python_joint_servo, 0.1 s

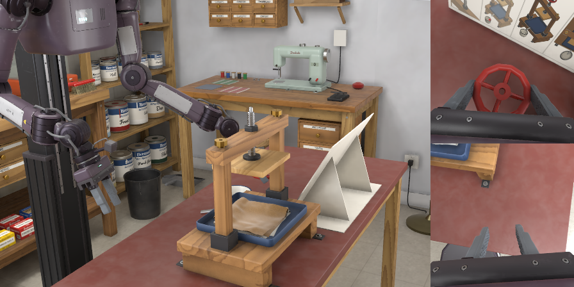R joints -27 4 13 109 -33 -56 10, 375 -259 905, 38 9 -92, 23 -97 0, 46. L joints 6 -6 25 61 6 -29 -7, 523 363 798, 53 22 -82, 41 -91 2, 92. Torso joints 941. Base. Camera 1296 -1240 1476, -49 82 -30, 86 51 -4
right.servo_j([-0.475, 0.064, 0.228, 1.900, -0.576, -0.978, 0.174])
right.gripper.move(0.046)
left.servo_j([0.099, -0.107, 0.439, 1.073, 0.102, -0.504, -0.120])
left.gripper.move(0.092)
torso.move(0.941)
base.move(0.000, 0.000, 0.000)

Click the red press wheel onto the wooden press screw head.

right.servo_j([-0.473, 0.065, 0.227, 1.896, -0.574, -0.977, 0.173])
left.servo_j([0.021, -0.168, 0.408, 1.286, 0.069, -0.603, -0.110])
left.gripper.move(0.082)
